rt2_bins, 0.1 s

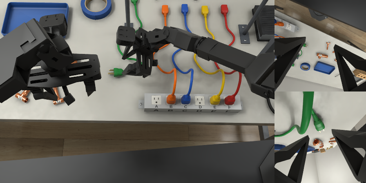R 445 -8 61, 0 64 -76, -100 7 6, 53. L 266 108 287, -3 -2 -100, -8 100 -2, 66. Camera 35 -15 840, 38 -3 -93, -8 -100 0

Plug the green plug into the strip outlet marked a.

0 129 128 127 128 126 129 50 128 128 128 128 128 128 0
